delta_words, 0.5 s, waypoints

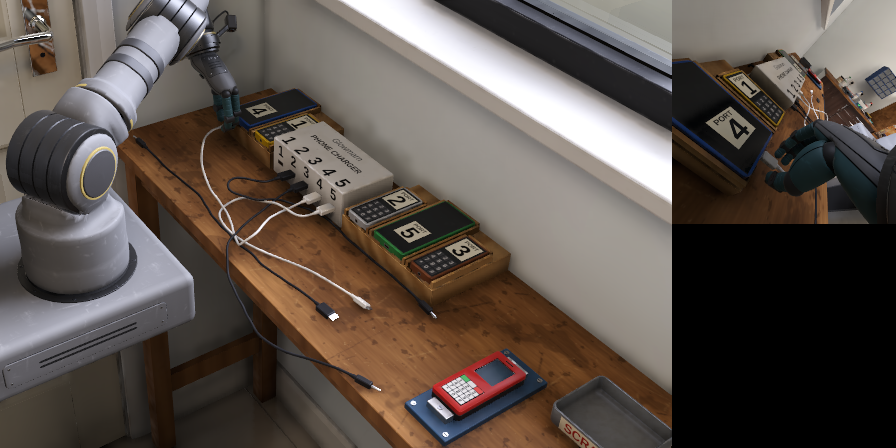R -147 842 1405, 2 100 0, 51 -1 -86, 19, tips 13 23 104, 18 55 105, 4 56 106. Base. Camera 1689, 3 60 80, 100 -5 0

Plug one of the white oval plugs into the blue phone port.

R left 3 up 2 near 4 ccw 5 tipleft 1 open 1t500500500i500500500m499500499
